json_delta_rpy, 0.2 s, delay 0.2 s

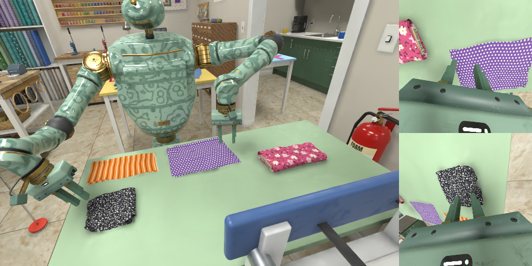R 569 -289 888, 0 44 -90, 3 -90 -44, 24. L 438 227 910, 9 0 -100, -34 -94 -3, 40. Base. Camera 1054 -18 1338, -84 18 -51, 24 97 -5

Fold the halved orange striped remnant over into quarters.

{}
